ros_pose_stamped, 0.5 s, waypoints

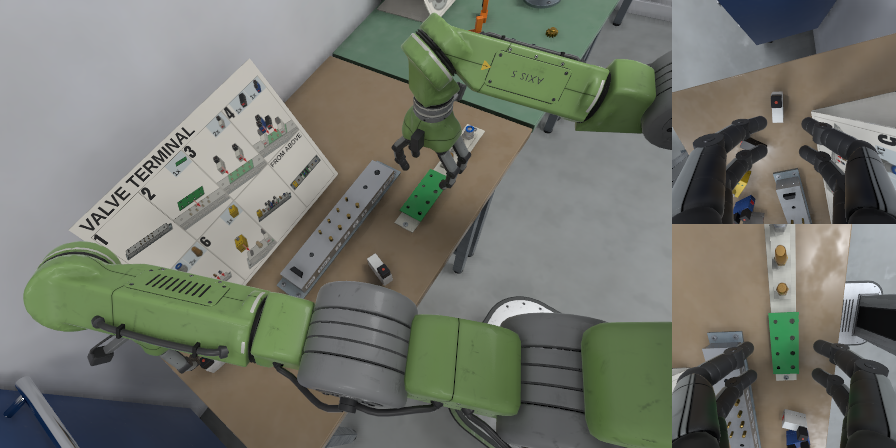R 447 -58 94, 0 1 -100, -100 0 0, 66, tips 18 -41 147, 18 41 147, -18 41 147, -18 -41 147. L 583 434 115, 0 0 -100, 97 -25 0, 37, tips 18 27 146, 18 -27 146, -18 -27 146, -18 26 146. Base. Camera 229 330 699, 42 -28 -86, -77 -61 -18
right_pose: {position: {x: 0.4467, y: -0.0582, z: 0.0938}, orientation: {x: -0.706, y: 0.708, z: 0.002, w: 0.003}}
right_gripper: {position: 0.0657}
right_thumb: {thumb_x: 0.0184, thumb_y: -0.0408, thumb_z: 0.1467}
right_index: {index_x: 0.0184, index_y: 0.0409, index_z: 0.1468}
right_middle: {middle_x: -0.0184, middle_y: 0.0409, middle_z: 0.1468}
right_ring: {ring_x: -0.0184, ring_y: -0.0408, ring_z: 0.1466}
left_pose: {position: {x: 0.5827, y: 0.4344, z: 0.1148}, orientation: {x: -0.790, y: -0.613, z: 0.000, w: 0.001}}
left_gripper: {position: 0.0375}
left_thumb: {thumb_x: 0.0184, thumb_y: 0.0267, thumb_z: 0.1464}
left_index: {index_x: 0.0184, index_y: -0.0268, index_z: 0.1465}
left_middle: {middle_x: -0.0184, middle_y: -0.0270, middle_z: 0.1465}
left_ring: {ring_x: -0.0184, ring_y: 0.0263, ring_z: 0.1465}
base: {forward: 0.0000, left: 0.0000, turn_left: 0.000}

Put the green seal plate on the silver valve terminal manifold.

right_pose: {position: {x: 0.4497, y: -0.0549, z: 0.0923}, orientation: {x: -0.706, y: 0.708, z: 0.002, w: 0.001}}
right_gripper: {position: 0.0659}
right_index: {index_x: 0.0184, index_y: 0.0413, index_z: 0.1469}
right_middle: {middle_x: -0.0184, middle_y: 0.0413, middle_z: 0.1469}
right_ring: {ring_x: -0.0184, ring_y: -0.0417, ring_z: 0.1466}
left_pose: {position: {x: 0.5859, y: 0.4381, z: 0.1114}, orientation: {x: -0.790, y: -0.613, z: 0.002, w: 0.001}}
left_gripper: {position: 0.0376}
left_thumb: {thumb_x: 0.0184, thumb_y: 0.0268, thumb_z: 0.1464}
left_index: {index_x: 0.0184, index_y: -0.0267, index_z: 0.1465}
left_middle: {middle_x: -0.0184, middle_y: -0.0267, middle_z: 0.1465}
left_ring: {ring_x: -0.0184, ring_y: 0.0267, ring_z: 0.1465}
base: {forward: 0.0004, left: 0.0004, turn_left: 0.000}
